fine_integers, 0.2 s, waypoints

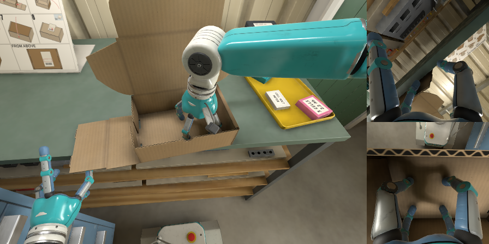R 412 -71 16, 1 2 -100, 62 79 2, 76, tips 0 -45 123, 44 0 123, 0 44 123, -45 0 123. L 321 250 -6, 98 9 -20, -9 100 -2, 52, tips 0 33 123, 96 0 109, 0 -33 123, -96 0 109. Base. Head -6 54. Camera 147 -8 394, 59 -6 -81, -10 -99 0
41210,-7091,1550,10226,29687,339,7591,0,-4497,12309,4444,0,12316,0,4434,12311,-4497,0,12320,32074,25001,-613,-930,17724,511,5220,0,3290,12347,9597,0,10883,0,-3269,12307,-9606,0,10874,0,0,0,-1048,9385

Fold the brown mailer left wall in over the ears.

41145,-7166,922,10250,29893,461,7682,0,-4585,12318,4475,0,12318,0,4468,12313,-4854,0,12397,32673,24612,1943,-1536,17941,-383,5214,0,3289,12352,9667,0,10848,0,-3301,12314,-9653,0,10860,9,1,-5,-1052,9369
